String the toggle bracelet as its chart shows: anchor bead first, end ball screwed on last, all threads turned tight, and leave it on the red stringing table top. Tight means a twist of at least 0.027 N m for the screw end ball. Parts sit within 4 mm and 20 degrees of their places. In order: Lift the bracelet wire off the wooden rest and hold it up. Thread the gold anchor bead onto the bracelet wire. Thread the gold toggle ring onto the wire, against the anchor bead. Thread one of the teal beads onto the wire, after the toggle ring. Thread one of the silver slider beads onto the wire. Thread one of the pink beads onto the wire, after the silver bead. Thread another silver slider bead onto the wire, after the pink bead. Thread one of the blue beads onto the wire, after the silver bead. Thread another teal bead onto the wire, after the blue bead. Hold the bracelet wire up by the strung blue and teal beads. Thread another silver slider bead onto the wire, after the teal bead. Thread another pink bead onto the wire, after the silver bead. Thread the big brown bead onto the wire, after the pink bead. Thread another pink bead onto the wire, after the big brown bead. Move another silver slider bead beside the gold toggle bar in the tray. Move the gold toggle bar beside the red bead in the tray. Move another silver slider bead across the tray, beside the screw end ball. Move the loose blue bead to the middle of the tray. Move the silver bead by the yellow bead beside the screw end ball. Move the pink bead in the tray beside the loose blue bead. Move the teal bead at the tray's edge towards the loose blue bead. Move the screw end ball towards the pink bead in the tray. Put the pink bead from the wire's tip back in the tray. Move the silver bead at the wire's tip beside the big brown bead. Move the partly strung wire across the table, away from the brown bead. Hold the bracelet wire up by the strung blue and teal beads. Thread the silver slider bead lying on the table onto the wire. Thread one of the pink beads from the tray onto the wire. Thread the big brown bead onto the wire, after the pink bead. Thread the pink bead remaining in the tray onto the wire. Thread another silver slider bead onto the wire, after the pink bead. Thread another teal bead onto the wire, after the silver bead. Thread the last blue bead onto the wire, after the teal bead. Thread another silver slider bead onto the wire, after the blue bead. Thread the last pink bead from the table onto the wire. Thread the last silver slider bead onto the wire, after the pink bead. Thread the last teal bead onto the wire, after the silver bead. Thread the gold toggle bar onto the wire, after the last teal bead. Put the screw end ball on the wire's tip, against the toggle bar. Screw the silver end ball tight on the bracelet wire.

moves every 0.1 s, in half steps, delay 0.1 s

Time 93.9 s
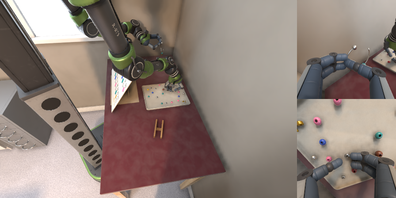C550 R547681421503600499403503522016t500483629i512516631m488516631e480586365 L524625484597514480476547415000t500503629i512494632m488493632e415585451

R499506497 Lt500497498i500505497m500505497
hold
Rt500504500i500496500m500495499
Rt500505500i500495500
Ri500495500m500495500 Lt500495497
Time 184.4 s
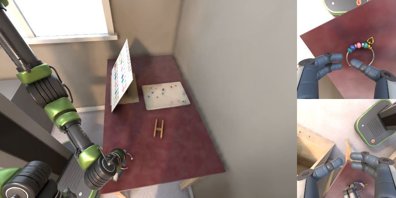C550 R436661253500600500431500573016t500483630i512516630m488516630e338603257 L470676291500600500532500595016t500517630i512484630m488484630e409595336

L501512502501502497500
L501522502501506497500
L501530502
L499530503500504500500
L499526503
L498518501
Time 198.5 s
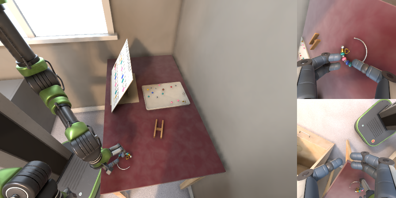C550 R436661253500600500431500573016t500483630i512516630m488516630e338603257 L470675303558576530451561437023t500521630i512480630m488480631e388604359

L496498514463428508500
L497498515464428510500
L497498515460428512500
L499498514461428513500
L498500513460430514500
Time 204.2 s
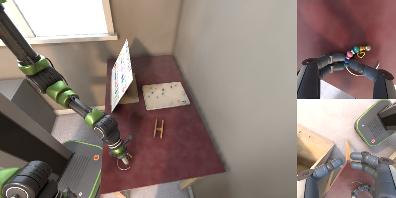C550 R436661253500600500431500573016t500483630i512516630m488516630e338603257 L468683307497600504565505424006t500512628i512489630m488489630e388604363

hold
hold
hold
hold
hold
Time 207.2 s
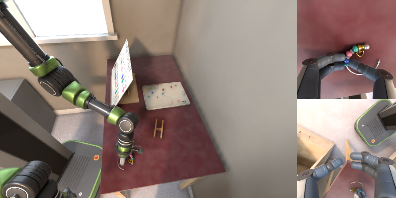C550 R436661253500600500431500573016t500483630i512516630m488516630e338603257 L477683308502600505467506406006t500512629i512489630m488490630e407600356

L512500493500548500500
L511498491500548500500
L511498491498548501500
L510498489497546499500
L509498492496546498500
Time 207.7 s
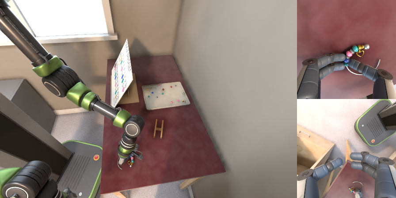C550 R436661253500600500431500573016t500483630i512516630m488516630e338603257 L480683307504600504439506421005t500512629i512489630m488490630e414597352

L506496494491538489500
L503492498485528479500
L500488500477516472500
L498486504472510468500
L496484505469506467500
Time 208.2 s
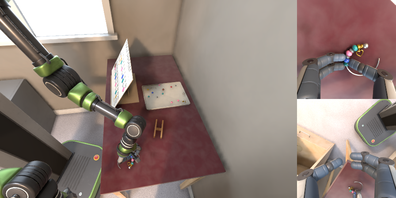C550 R436661253500600500431500573016t500483630i512516630m488516630e338603257 L481682305512599496423507437006t500512629i512489630m488490630e414598352

L494484506468502465500
L494484506467502464500
L492484507467500464500
L491484508467500464500
L489484509467500464500
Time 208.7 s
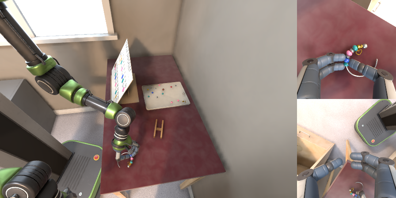C550 R436661253500600500431500573016t500483630i512516630m488516630e338603257 L481679306533591476423511437005t500512629i512489630m488490630e399603360

L489484509467498464500
L490486511467498464500
L488488512467496464500
L488488512467496464500
L487488513467494464500t500495497i500504498m500504498
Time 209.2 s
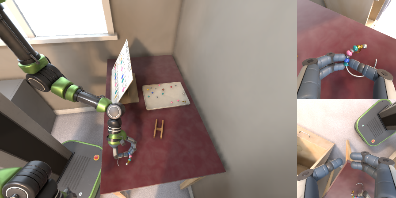C550 R436661253500600500431500573016t500483630i512516630m488516630e338603257 L480676307553574458427515434005t500512629i512489630m488490630e385605366

L487490513469494463500
L485490514469494463500
L485492514469496463500
L485492514470496464500
L485494514469496463500
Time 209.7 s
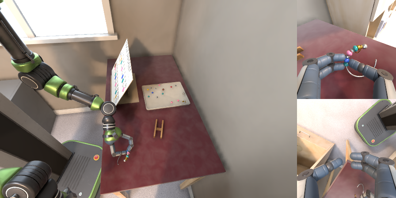C550 R436661253500600500431500573016t500483630i512516630m488516630e338603257 L478674309569549447433517428005t500512629i512489630m488490630e376605368

L485496514469494463500
L485496514470494464500
L488496512479496473500
hold
hold
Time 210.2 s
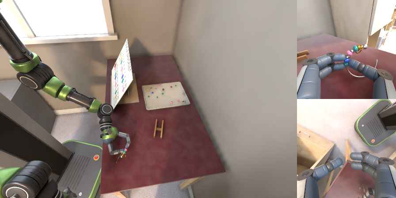C550 R436661253500600500431500573016t500483630i512516630m488516630e338603258 L476672311579521442439517423005t500512629i512489630m488490630e376605368

hold
hold
hold
hold
hold
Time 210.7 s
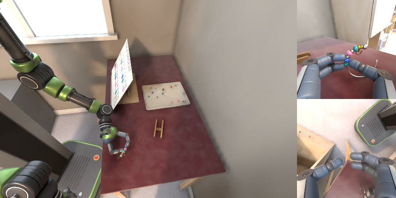C550 R436661253500600500431500573016t500483630i512516630m488516630e338603257 L476672311580518442440518422005t500512628i512489630m488490630e376605368

L493498504491500489500
L490498506483498480500
L489496509480498477500
L493494509483498480500
L494492506
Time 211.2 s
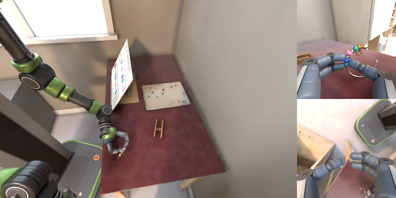C550 R436661253500600500431500573016t500483630i512516630m488516630e338603257 L475672312581508442441517421005t500512628i512489630m488490630e378605368

L497488502
L499478498498500497500
L501470497
L503462494499500498500
L507456491
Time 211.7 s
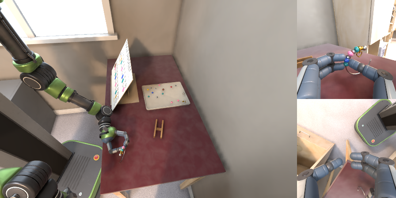C550 R436661253500600500431500573016t500483630i512516630m488516630e338603257 L475669312581501442442517420005t500512628i512489630m488490630e378605368

L509452488498500497500
L509452488
L507454489
L506458490
L505464493497500499500
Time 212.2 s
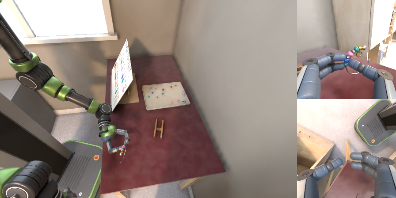C550 R436661253500600500431500573016t500483630i512516630m488516630e338603258 L476661310581500442443517420005t500512628i512489630m488490630e374605369

L502474496
L502484499
hold
hold
hold
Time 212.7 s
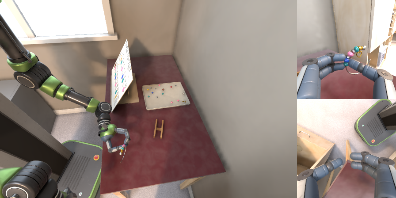C550 R436661253500600500431500573016t500483630i512516630m488516630e338603258 L477656309581499442443516420005t500512628i512489630m488490630e372605369

L500496500
L502494499500502500500
L505488497500504500500
L509484495500506500500
L514478492502508499500
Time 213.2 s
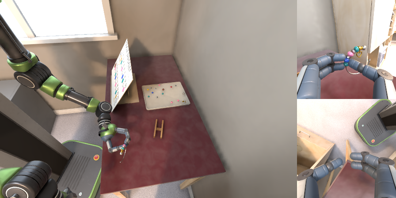C550 R436661253500600500431500573016t500483630i512516630m488516630e338603257 L478655309581499441442516420005t500512628i512489630m488490630e372605369

L517474490500510500500
L522468487500510500500
L524462486500512500500
L528458484500514500500
L529456483500516500500
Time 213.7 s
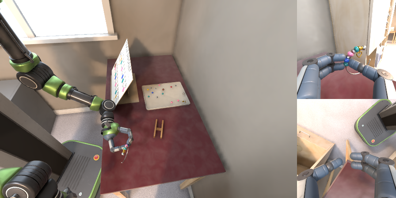C550 R436661253500600500431500573016t500483630i512516630m488516630e338603257 L481651307577499437437516424005t500512628i512489630m488490630e375605368

L533452481500518500500
L536450481500518500500
L537448480500518500500
L537446480500518500500
L538444478500518500500
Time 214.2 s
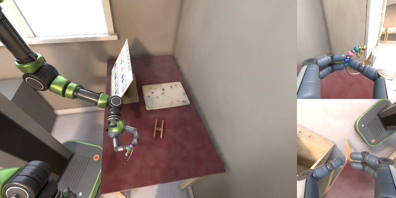C550 R436661253500600500431500573016t500483630i512516630m488516630e338603257 L487642303570500428429516431005t500512628i512489630m488490630e383605367

L536444479500520500500
L538442478499520498500
L538444478500520500500
L538444478500520500500
L536446479500518500500
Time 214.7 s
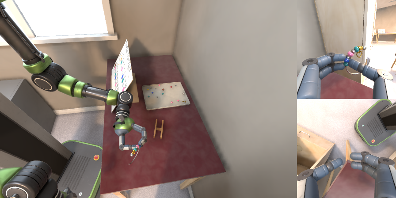C550 R436661253500600500431500573016t500483630i512516630m488516630e338603257 L495632299560499420421516441005t500512628i512489630m488490630e393604366

L534448480500518500500
L532450479500518500500
L530452480500516500500
L527456482500516500500
L525460483500514500500
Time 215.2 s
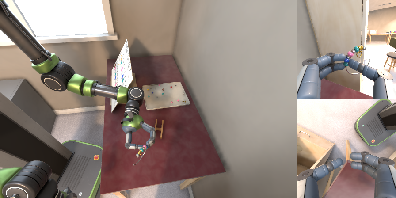C550 R436661253500600500431500573016t500483630i512516630m488516630e338603257 L501622295550500414415516450005t500512628i512489630m488490630e405602364

L522464487500512500500
L519468489500510500500
L516474491500508500500
L511480491
L506486494500504500500
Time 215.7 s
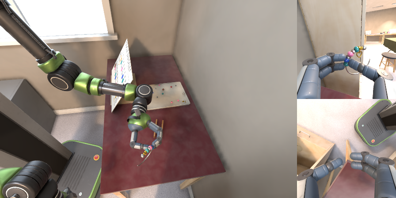C550 R436661253500600500431500573016t500483630i512516630m488516630e338603257 L506616292543500410411516457005t500512628i512489630m488490630e413599363

hold
hold
hold
hold
R498494501 L498494501
R498480501e503482501 L498480501e504480500
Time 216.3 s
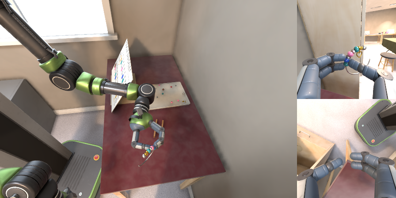C550 R436661253500600500431500573016t500483630i512516630m488516630e338603257 L507614291542500409410516459005t500512628i512489630m488490630e415598362

R498462501e503464501 L498462501e504462500
R498444501e503448501 L498444501e503446501
R497436499e503442501 L497434499e502440499
R497434499e503440501 L497434499e502440499
R497444499e503440501 L497442499e504438500
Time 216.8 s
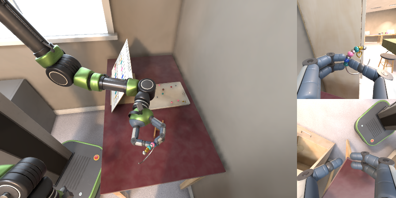C550 R436652253500600500431500573016t500483630i512516630m488516630e338597257 L507606291542500409410516459005t500512628i512489630m488490630e415592362

R498462501e503456501 L498462501e504454500
hold
hold
hold
hold
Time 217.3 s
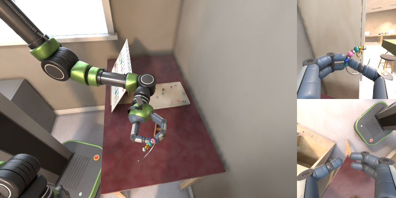C550 R436647253500600500431500573016t500483630i512516630m488516630e338589257 L507600291542500409410516459005t500512628i512489630m488490630e415584362

B501501502
B504508512
B508518527
B512528544
B516536557
B518544567
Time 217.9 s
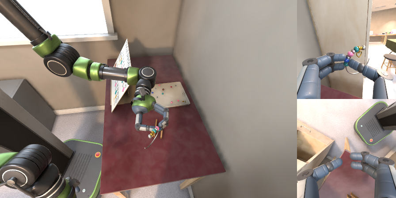C550 R444647263500600501427500568016t500483630i512516630m488516630e346589262 L512600306548500412413517453005t500512628i512489630m488490630e416584372

B520548572
B520549574
B519546572
B516542566
B514535555
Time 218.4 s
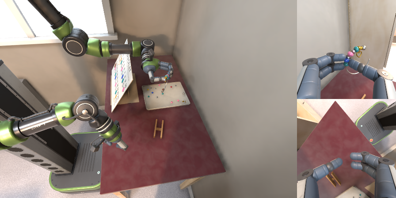C550 R468647312500600500412500548016t500483630i512516630m488516630e373589285 L523600370568500427428516433005t500512628i512489630m488490630e413584408

B511526541
B507515524
B505505512
B510499514
B518497524
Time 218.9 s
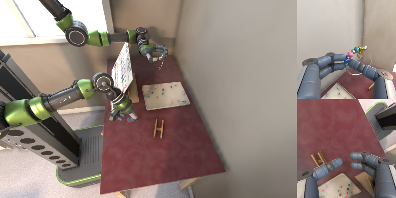C550 R474646338500600500407500536016t500483630i512516630m488516630e384589299 L522600403577499436437516424005t500512628i512489630m488490630e408584426

B520497527
L506504508500500500500 B513498516
R502500506 B505500505
B501501501
B501500503
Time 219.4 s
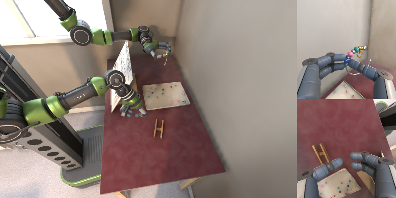C550 R484647345499600500405499530016t500483630i512516630m488516630e395589301 L528601412581500441442516420005t500512628i512489630m488490630e411584429

B502499505
B504499506
B506499508
B507499509
B508499510
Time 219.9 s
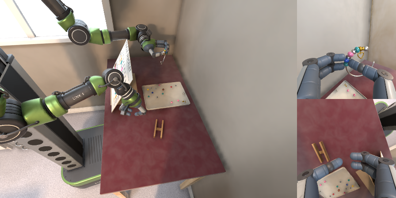C550 R484646346500600500404500528016t500483630i512516630m488516630e397589301 L526600414582500442443517419005t500512628i512489630m488490630e411584430

B509499511
B509498513
B509498513
B510498514
B511499514
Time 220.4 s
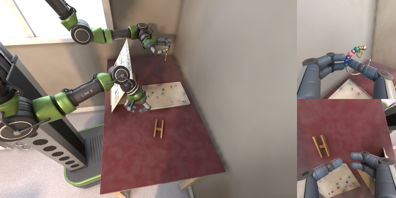C550 R489646352500600500403500524016t500483630i512516630m488516630e404589303 L528600422584500446447517417005t500512628i512489630m488490630e412584432

B511499515
B511499515
B511498516
B511498516
B511498516
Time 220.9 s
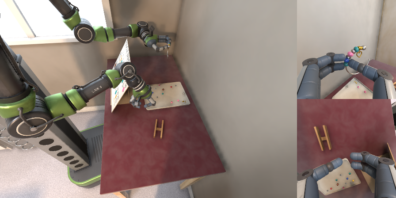C550 R495647359500600500402500519016t500483630i512516630m488516630e412589305 L530600431587500450451517414005t500512628i512489630m488490630e414584435

B511498515
B511498514
B510499514
B510499514
B509499513
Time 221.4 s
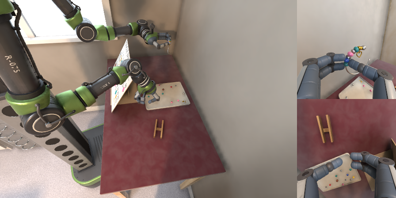C550 R500647366500600500401500514016t500483630i512516630m488516630e421589308 L532600440589500455456517412005t500512628i512489630m488490630e415584438

B509499511
B508499510
B507499510
B506499509
B505499507
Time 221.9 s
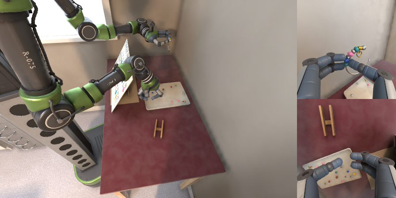C550 R504647372500600500400500510016t500483630i512516630m488516630e427589311 L532600447591500459459517410005t500512628i512489630m488490630e416584440

B504499505
B502499504
hold
hold
B501500500
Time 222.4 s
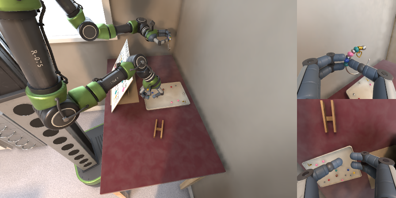C550 R505647375500600500400500508016t500483630i512516630m488516630e429589312 L533600450592500460461517409005t500512628i512489630m488490630e416584441

B501500501
hold
B501500502
B502500503
B503500504
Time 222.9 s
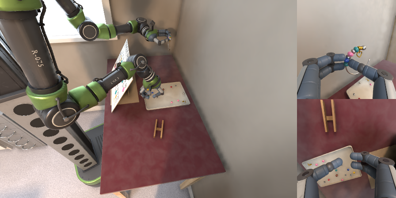C550 R506647375500600500400500508016t500483630i512516630m488516630e430589312 L533600450592500461461517409005t500512628i512489630m488490630e417584441

B503500504
B503499504
B503499504
B504499505
B504500505
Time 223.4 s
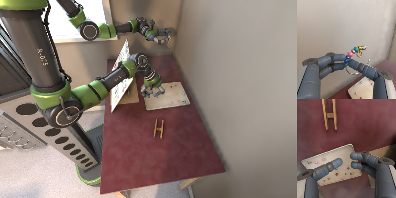C550 R507647377500600500400500506016t500483630i512516630m488516630e432589313 L533600453592500462462517409005t500512628i512489630m488490630e417584442

B504499506
B505499506
B505499507
B505500507
B505499507
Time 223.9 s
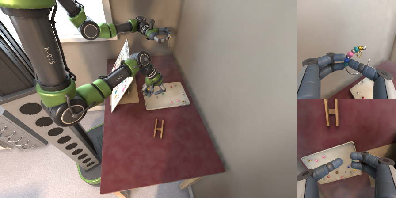C550 R509646380500600500400500504016t500483630i512516630m488516630e435589315 L533600457593500464464517408005t500512628i512489630m488490630e417584443

B506499507
B506499508
B506500508
B505499508
B505499508
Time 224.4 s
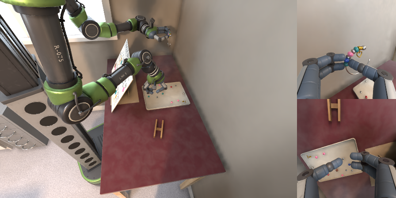C550 R511647384500600500400500502016t500483630i512516630m488516630e439589317 L533600461594500466467517407005t500512628i512489630m488490630e418584445

B506499508
B506499508
B506499508
B505499508
B506499507
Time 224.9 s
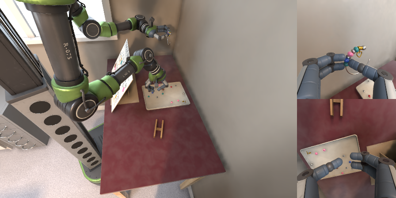C550 R513647389500600500400500499016t500483630i512516630m488516630e443589319 L533600466595500469470517406005t500512628i512489630m488490630e418584447

B505499507
B505499507
Lt500496498m500505497 B505500507
B505500507
B504499506
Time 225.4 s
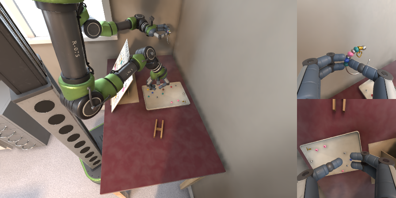C550 R515646392500600500400500496016t500483630i512516630m488516630e447589321 L533600470596500472472517405005t500512628i512489630m488490630e419584448

B504499506
B504499505
B504500505
B503499504
B503500504
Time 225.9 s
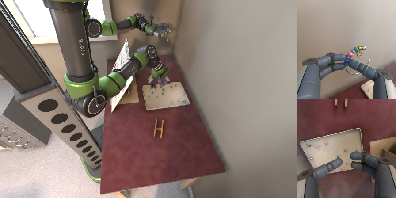C550 R516647396500600500400500494016t500483630i512516630m488516630e450589323 L533600474596500473474517405005t500512628i512489630m488490630e419584449

B502500503
B502500503
B502499502
B502499502
hold
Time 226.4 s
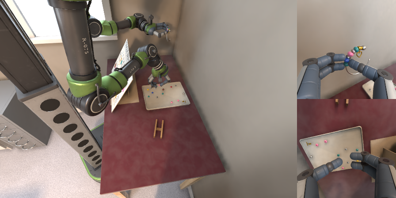C550 R517646397500600500400500493016t500483630i512516630m488516630e451589324 L532600476597500474475517405005t500512628i512489630m488490630e419584450

hold
hold
hold
hold
hold
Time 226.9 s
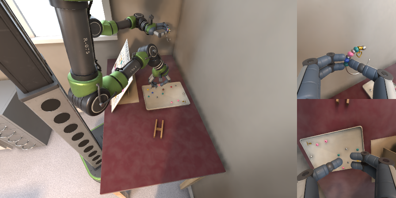C550 R517646398500600500400500493016t500483630i512516630m488516630e452589324 L533600476597500475475517405005t500512628i512489630m488490630e419584450

hold
L498502499
L494504498
L489510500
L485518501
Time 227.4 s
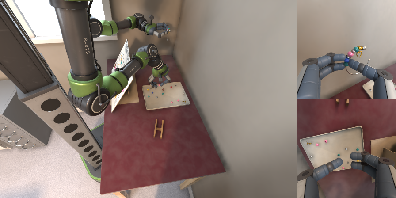C550 R517647398500600500400500493016t500483630i512516630m488516630e452589324 L533600476597500475475517405005t500512628i512489630m488490630e419584450

L482524502
L478532501
L476536502
L471542502
L470544502
